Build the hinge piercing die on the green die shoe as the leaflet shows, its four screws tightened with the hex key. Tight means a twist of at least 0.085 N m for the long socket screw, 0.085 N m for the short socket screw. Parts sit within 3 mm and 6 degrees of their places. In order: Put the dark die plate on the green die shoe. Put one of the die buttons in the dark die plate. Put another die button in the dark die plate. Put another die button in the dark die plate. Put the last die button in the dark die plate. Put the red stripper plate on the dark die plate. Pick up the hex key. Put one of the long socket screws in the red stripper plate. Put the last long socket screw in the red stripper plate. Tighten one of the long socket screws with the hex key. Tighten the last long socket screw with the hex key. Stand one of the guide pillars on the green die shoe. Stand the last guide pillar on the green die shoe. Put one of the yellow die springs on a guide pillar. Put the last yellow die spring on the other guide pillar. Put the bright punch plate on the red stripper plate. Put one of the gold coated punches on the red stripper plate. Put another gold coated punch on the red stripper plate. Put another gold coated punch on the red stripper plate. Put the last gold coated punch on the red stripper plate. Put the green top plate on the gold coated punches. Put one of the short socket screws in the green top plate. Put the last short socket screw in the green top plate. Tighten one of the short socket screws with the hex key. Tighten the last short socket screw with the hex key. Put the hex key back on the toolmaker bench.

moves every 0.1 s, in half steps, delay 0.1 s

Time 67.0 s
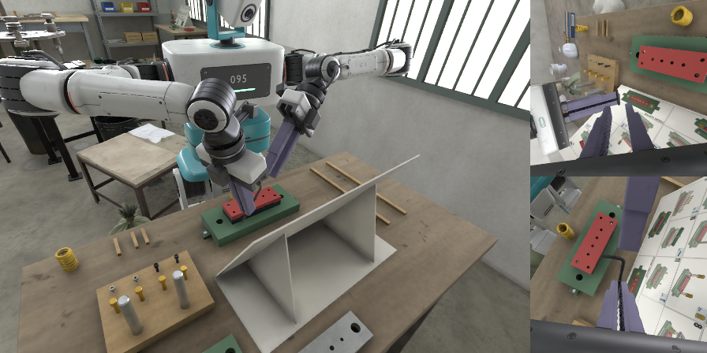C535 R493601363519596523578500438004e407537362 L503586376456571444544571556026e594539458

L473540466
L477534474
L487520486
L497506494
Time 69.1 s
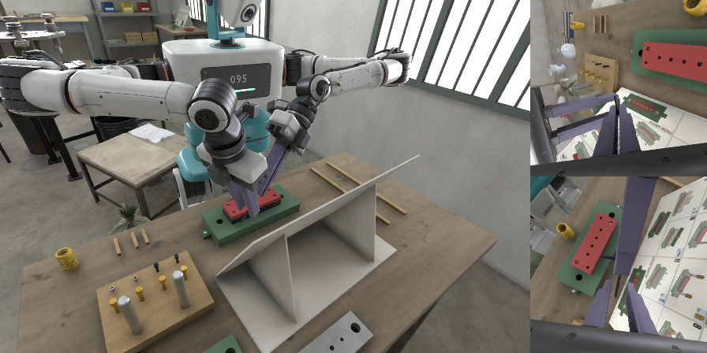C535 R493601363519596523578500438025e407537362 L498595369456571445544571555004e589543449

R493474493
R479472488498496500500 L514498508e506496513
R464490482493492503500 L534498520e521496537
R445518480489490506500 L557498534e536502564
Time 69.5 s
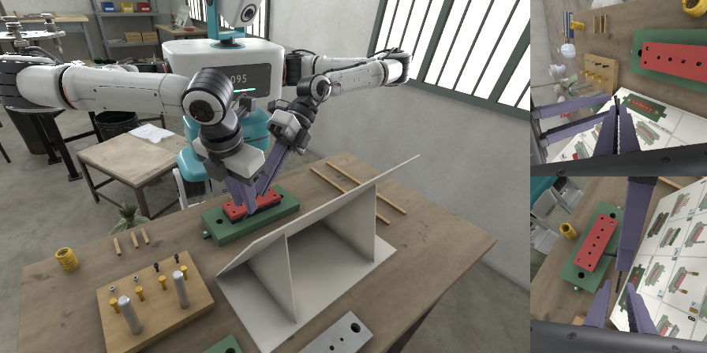C535 R491598362518596523579499439025e406536363 L499595370456571445544571555004e590543450

R426544475485486509500 L582498548e548512595
R413558471483484509500 L596498557e545520612
R407564471482482512500 L601498563e537520623
R409562470482482512500 L601500563
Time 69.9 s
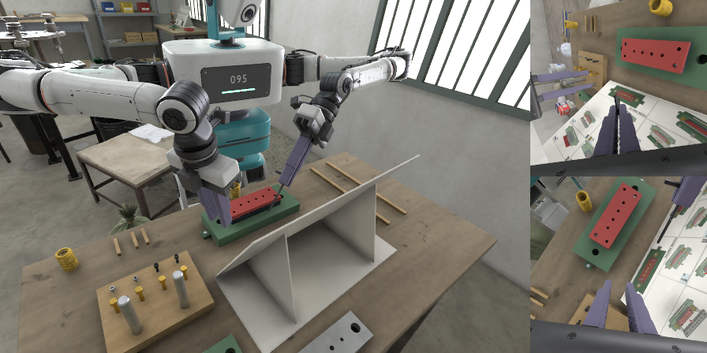C535 R479604357512598515584498446025e395539365 L513594378456570444544571555004e599546470

R416558473484484511500 L599500561
R429548477488488510500 L585500551
R448534483492490510500 L562498537
R470520489495494507500 L537500522
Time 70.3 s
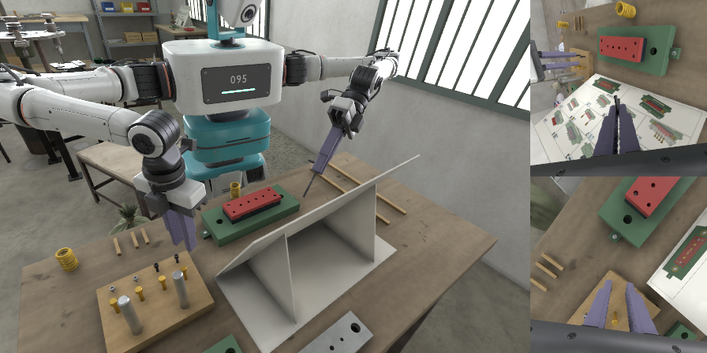C535 R458618350503600502591498458025e384544368 L536594392456570444544571555004e603551495

R487508496
hold
L500500500
R502500500
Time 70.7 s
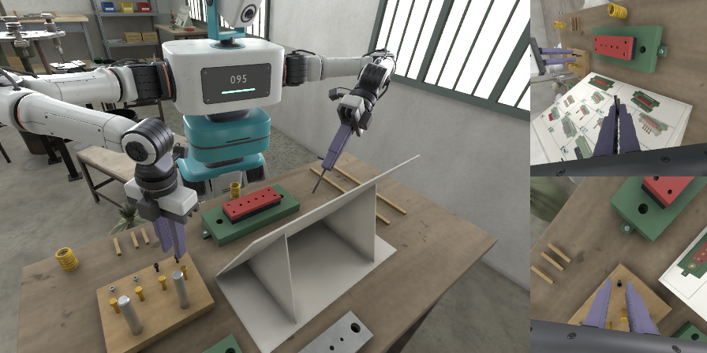C535 R454621349500600500592500460025e382545369 L541594395456571445544571555004e602552500

hold
R500502500
R502510500e500496500
R502520500
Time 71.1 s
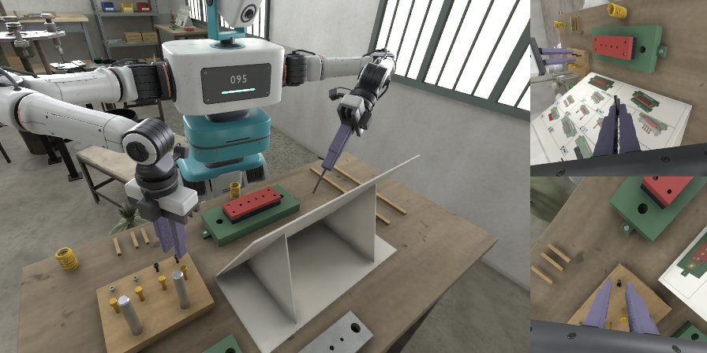C535 R454621349500600500592500460025e382545369 L541594395456571445544571555004e602552500

R502522500
R500520500
R500512500
hold
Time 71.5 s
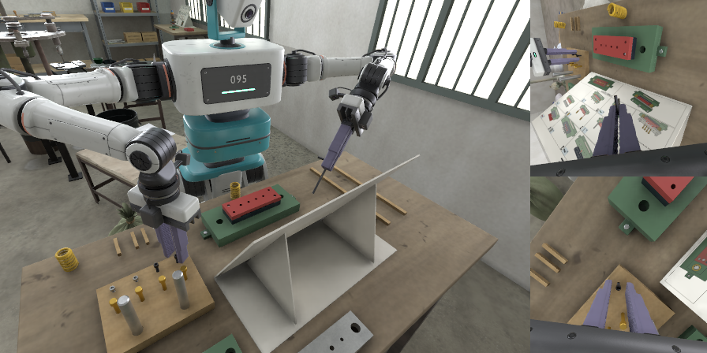C535 R454625349500600500592500460025e383545368 L541594395456571445544571555004e602552500

hold
hold
R500498500500500500475
hold
R500500500
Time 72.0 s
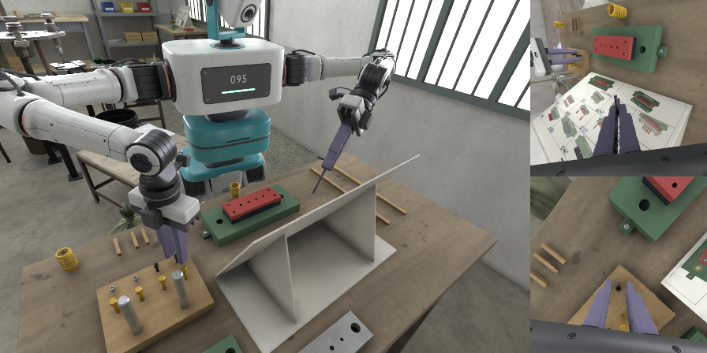C535 R454625349500600500592500460025e383546368 L541594395456571445544571555004e602552500

hold
hold
hold
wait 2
R500488500
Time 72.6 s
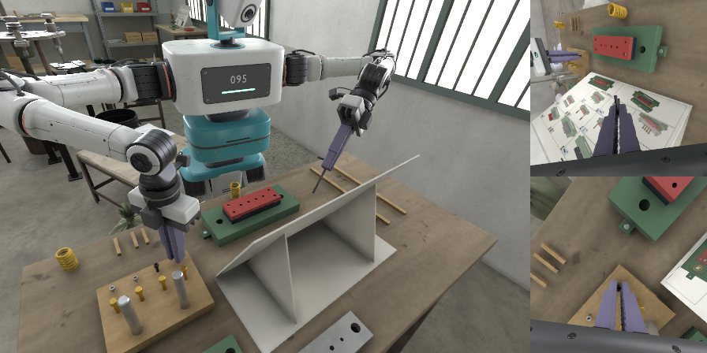C535 R454625349500600500592500460008e383546368 L541594395456571445544571555004e602552500

R500466500
R508452509500482500500
R520454523500450500500
R536462538500424500500e521478494
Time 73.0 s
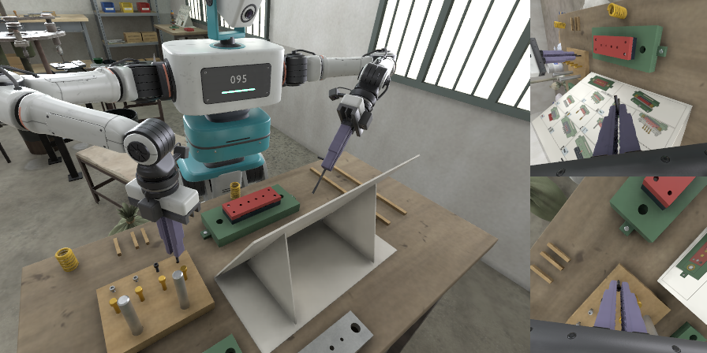C535 R455619350500600500594500465008e383544369 L541594395456571445544571555004e602552500

R549472554500408500500
R556476563500400500500
R557478567500398500500
R557480565500396500500e558482485
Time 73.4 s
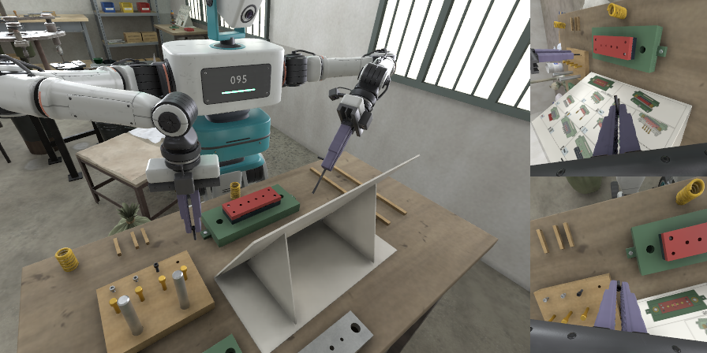C535 R465612360500600500595500530008e390540366 L541594395456571445544571555004e602552500

R557480565500396500500e561482487
R556482563502402500500e563488488
R552488561502408502500e563496488
R541500547502424500500e551500492
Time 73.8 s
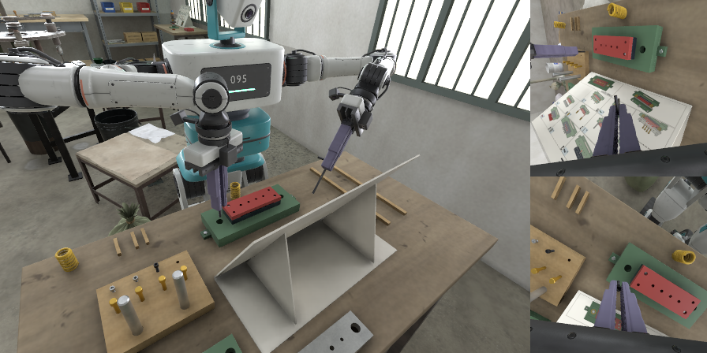C535 R477608375500600499547501588008e403537363 L541594395456571445544571555004e602552500

R526516528500448500500
R510520510500472500500
R503512504
hold
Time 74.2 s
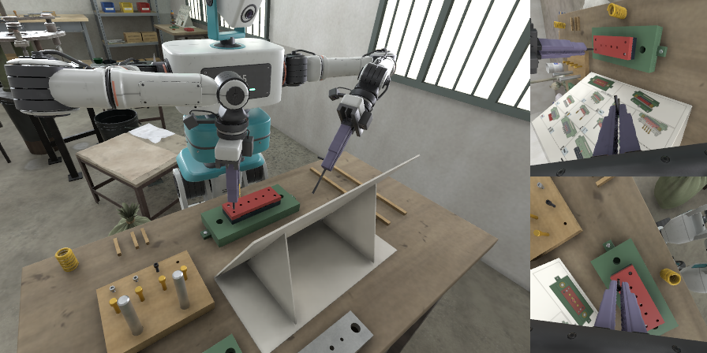C535 R483610382499600499506501600008e412537362 L541594395456571445544571555004e602552500

R500500498500500498500
hold
hold
R500504500
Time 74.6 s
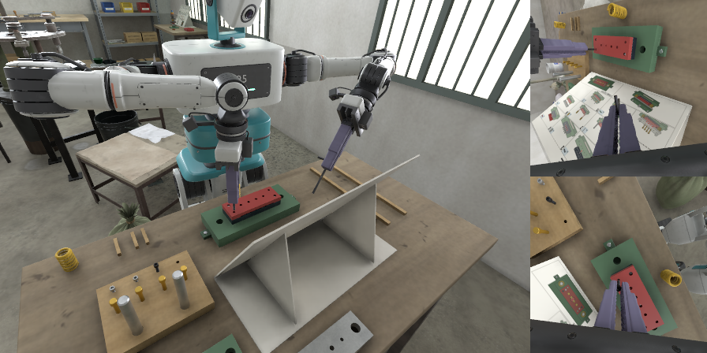C535 R483610382500600499506501600008e411538362 L541594395456571445544571555004e602552500

R500510498
R500514498
R500514500
hold
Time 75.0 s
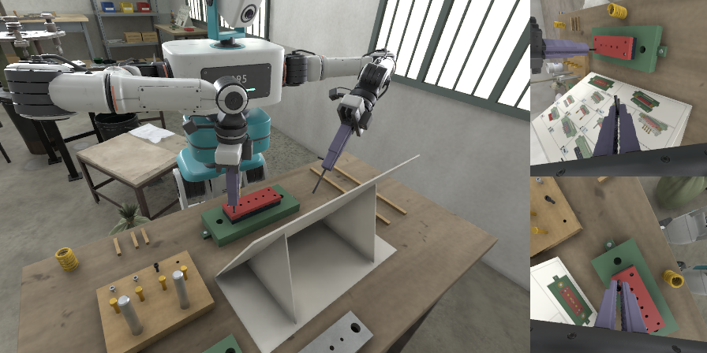C535 R483612381500600499506501600008e411539362 L541594395456571445544571555004e602552500

R500502500
hold
hold
R500516500
R500530500
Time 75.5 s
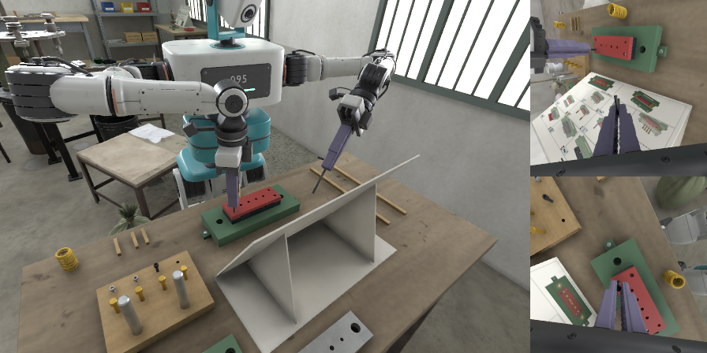C535 R483613382500600499506501600008e411539361 L541594395456571445544571555004e602552500

R500532500
R500526500500508500500
R500516502500550500500
R500504498500594500500e502492502
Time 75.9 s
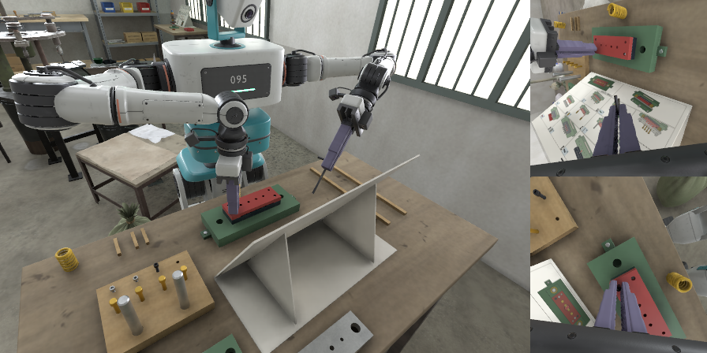C535 R483619381500600500507500600008e412543361 L541594395456571445544571555004e602552500

R500502500500612500500
R500502500500616500500
R500502500500618500500e500488502
R500502500500618500500
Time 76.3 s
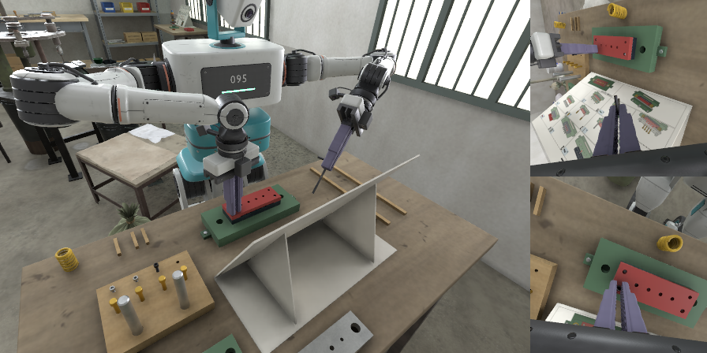C535 R483620382499600500568501573008e412541361 L541594395456571445544571555004e602552500

R500502500500618500500
R500502500500618500500e498490502
R500502500500618500500
R500502500500616500500e496486503
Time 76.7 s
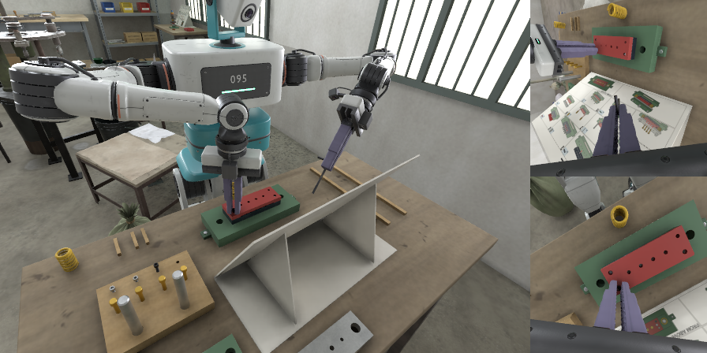C535 R483620382499600500598501482008e412538362 L541594395456571445544571555004e602552500

R500502500500616498500
R500502500500618498500e499484504
R500502500500618500500
R500502500500616500500
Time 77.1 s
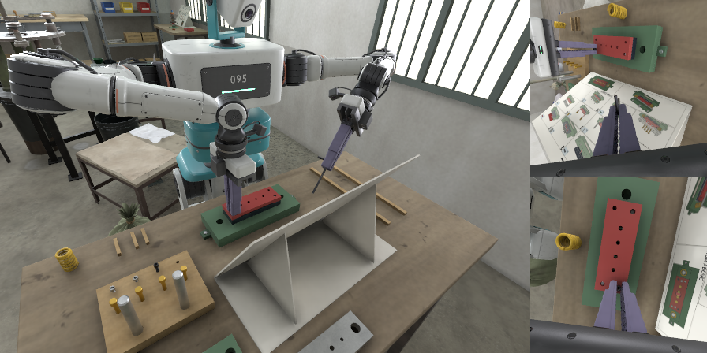C535 R483620382500600500548500413008e412535362 L541594395456571445544571555004e602552500

R500502498500616500500e501484506
R500502498500618500500
R500502498500618500500
R500502498500618500500e503482506
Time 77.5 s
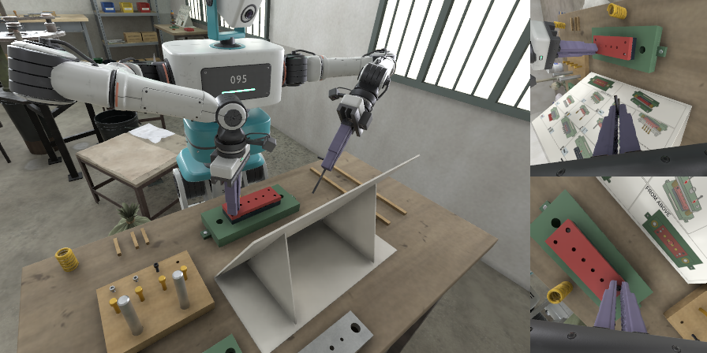C535 R483620382500600500463500407008e413532363 L541594395456571445544571555004e602552500

R500502498500618500500 L500500498
R500502498500616500500
R500502498500616500500e505480507
R500502498500618500500
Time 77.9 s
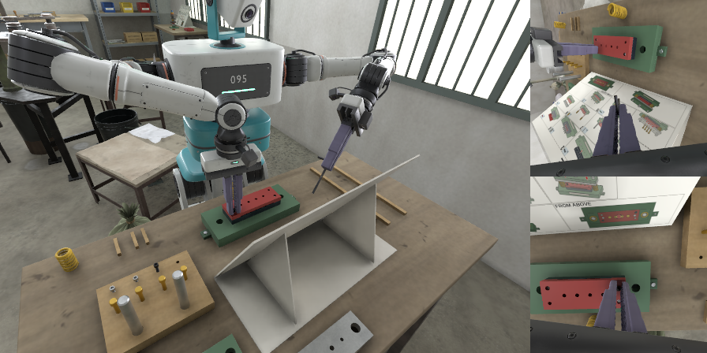C535 R483620382501600500409501460008e413529365 L541594395456571445544571555004e602552500

R500502498498618500500
R500502498500618500500e510478510
R500502498500618500500
R500502498500608500500
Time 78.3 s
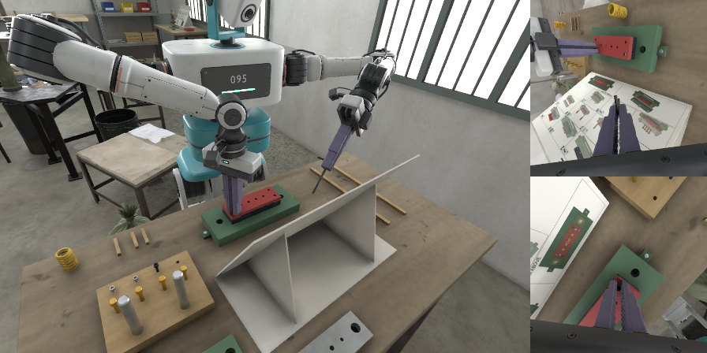C535 R483620382501600500416501555008e415524367 L541594395456571445544571555004e602552500

R500502498500568502500
hold
hold
hold
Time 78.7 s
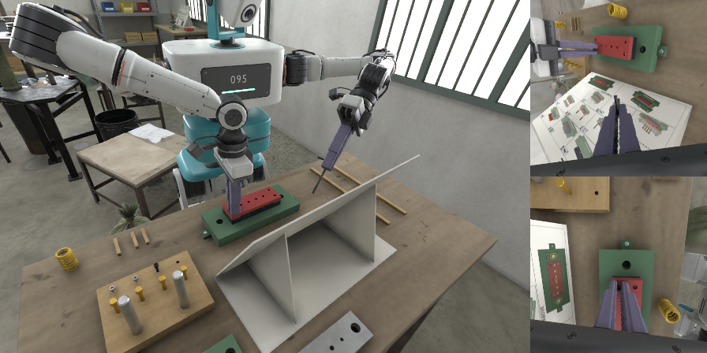C535 R483620382500600500455500589008e416521368 L541594395456571445544571555004e602552500

R500502500500500500517
hold
hold
hold
R500502500
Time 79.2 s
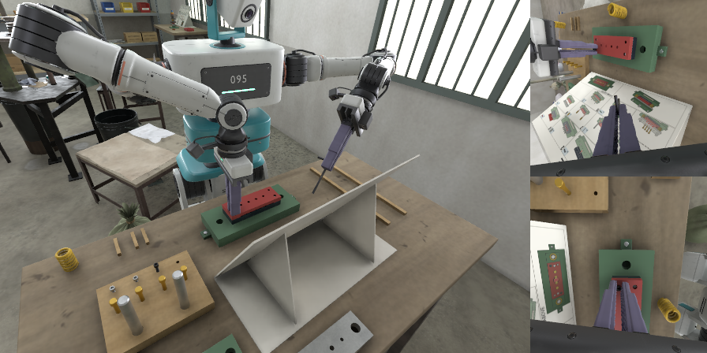C535 R483620382500600500456500590018e416521368 L541594395456571445544571555004e602552500

hold
R500490498500496500500
R498472498500490500500
R488466488500470500500
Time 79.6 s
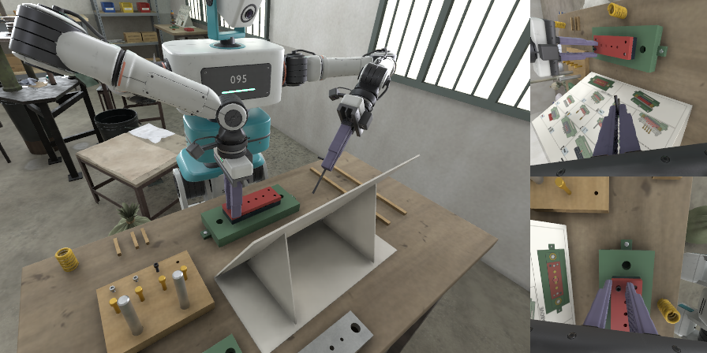C535 R483620382500600500455500589025e416521368 L541594395456571445544571555004e602552500

R470476471500440500500
R457490455500418500500e440520497
R447504447500406500500e435528498
R443510444500398500500
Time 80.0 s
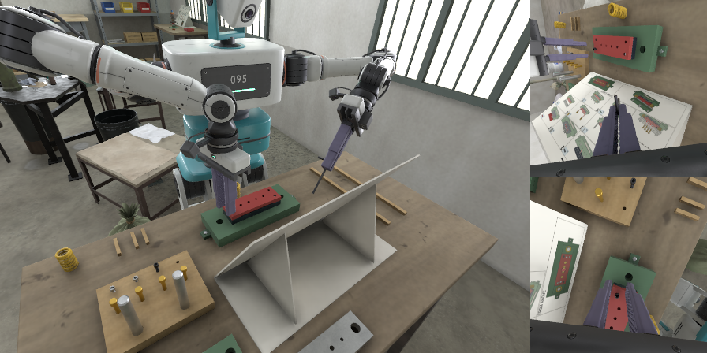C535 R479614377500600500429500570025e406523368 L541594395456571445544571555004e602552500

R443512444500396500500
R443510444498396502500
R443512444498396502500e447528510
R444512441498396500500e449528511
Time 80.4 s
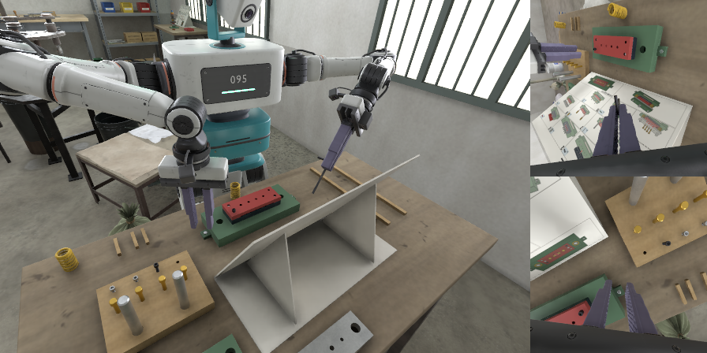C535 R465617363500600500400500492025e392531368 L541594395456571445544571555004e602552500

R444510441500396500500e454528513
R445510443500398500500e460524514
R445510447500404500500
R455508455498418500500
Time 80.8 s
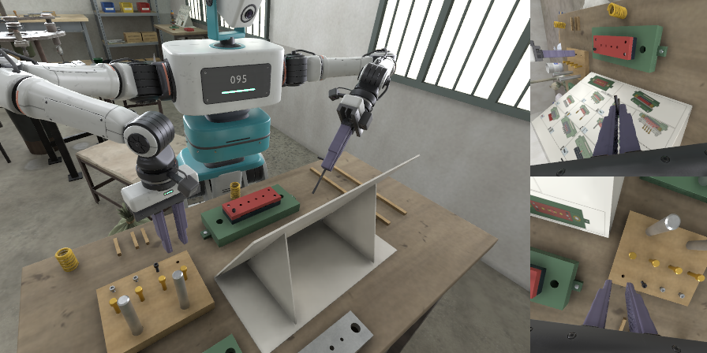C535 R453619351500600501434501425025e381537371 L541594395456571445544571555004e602552500

R467506467498440500500
R482504481498464500500
R492502491500484502500
hold
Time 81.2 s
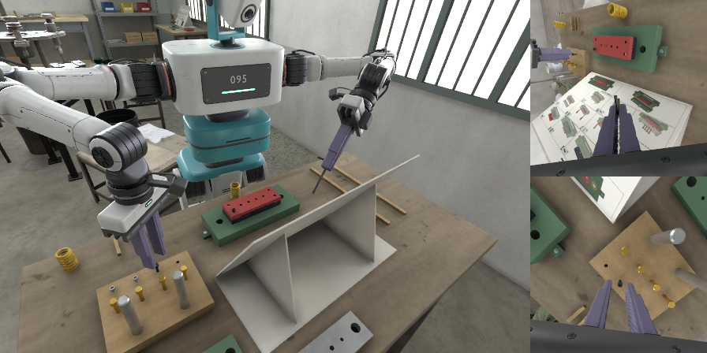C535 R445620343501600500473500404025e377541373 L541594395456571445544571555004e602552500

hold
hold
R502510500
R502520500
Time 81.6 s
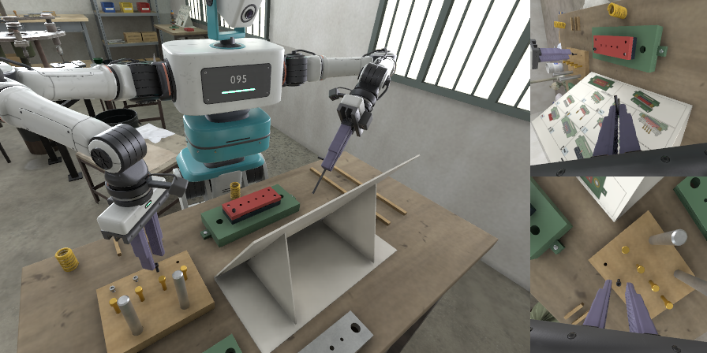C535 R445621343500600501477500403025e377541372 L541594395456571445544571555004e602552500

R502524500
R500520500
R500512500
hold
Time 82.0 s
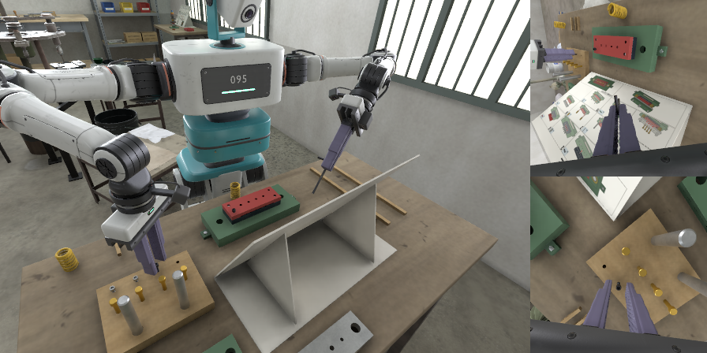C535 R445625343500600501477500403025e378542372 L541594395456571445544571555004e602552500

hold
hold
R500500500498500498475
hold
R500500500500500500500
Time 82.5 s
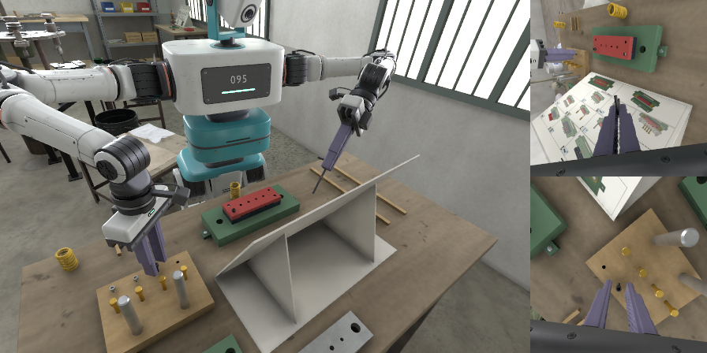C535 R445626343500600500477500403025e377543372 L541594395456571445544571555004e602552500

hold
hold
hold
R500486500500498500500
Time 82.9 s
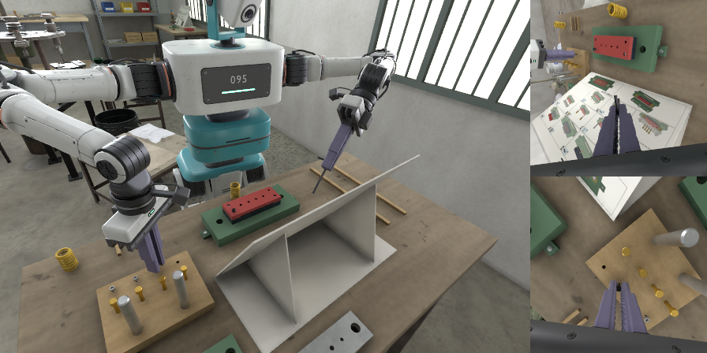C535 R445626343500600500477500403009e377543372 L541594395456571445544571555004e602552500

R500462500500496500500
R510444510500474500500e499474506
R528440529500436500500
R546448548500408502500
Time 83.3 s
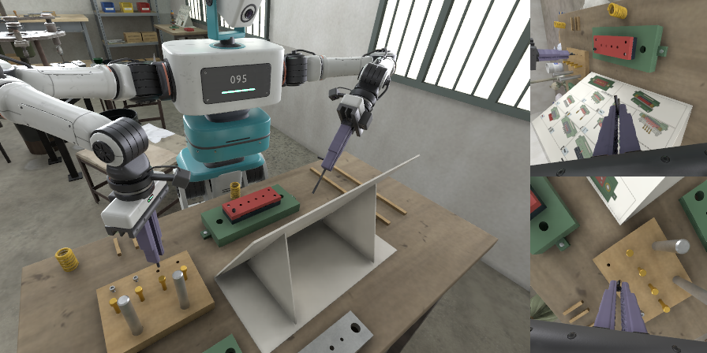C535 R447617344501600499492500400009e377540373 L541594395456571445544571555004e602552500

R563464564500394502500
R570478572500390500500e547480481
R573486576502388500500e555480480
R573486576502388500500e561480480
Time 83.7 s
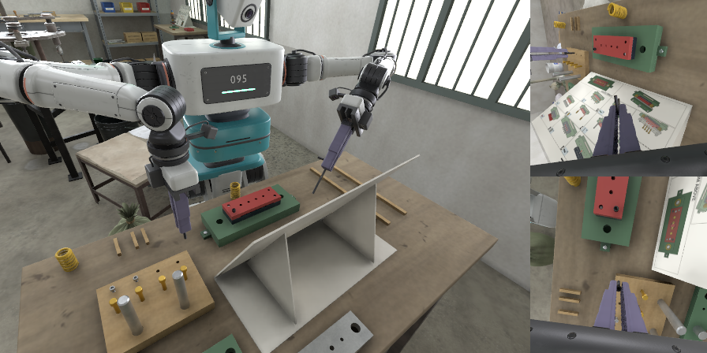C535 R460609359500600499566499425009e385535370 L541594395456571445544571555004e602552500

R573488576502388500500e568482481
R573488576502388500500
R573488576500388500500
R573488574500390498500
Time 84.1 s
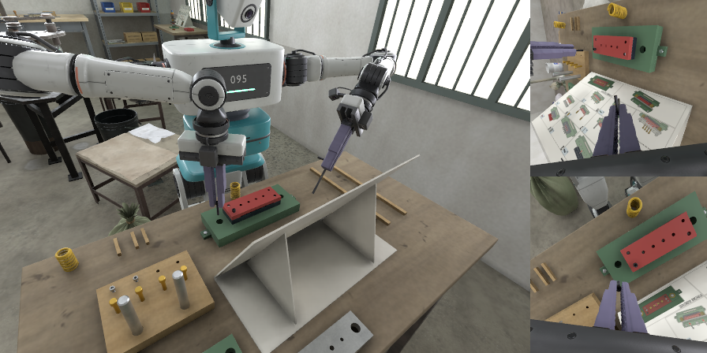C535 R474607373500600500600500490009e400531366 L541594395456571445544571555004e602552500

R573488576502390500500e586494492
R573488576502388500500e591494499
R573490574500388500500e596500504
R570498572500390498500e593510507
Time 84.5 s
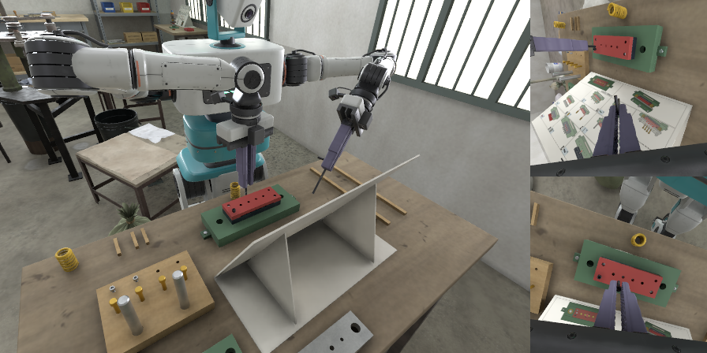C535 R492604392500600500565501576009e420530364 L541594395456571445544571555004e602552500

R568510569500394498500e592516511
R553524553500410500500e573522511
R530534531502438500500e542526504
R512530510502466498500
